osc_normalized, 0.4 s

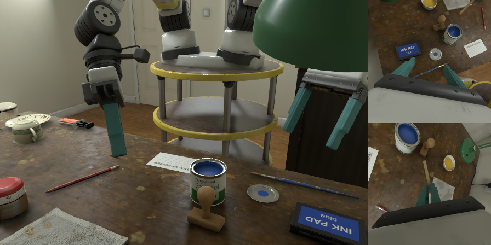R 797 152 841, 34 43 -83, 67 51 54, 8. L 575 454 851, 43 -25 -87, -50 -87 0, 88. Camera 1128 484 1057, -81 -47 -34, -50 87 -1

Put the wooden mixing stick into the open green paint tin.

[-0.071, 0.171, 0.213, -0.173, -0.501, 0.499, 1.00, 0.000, 0.000, 0.000, 0.000, 0.000, 0.000, -0.59]
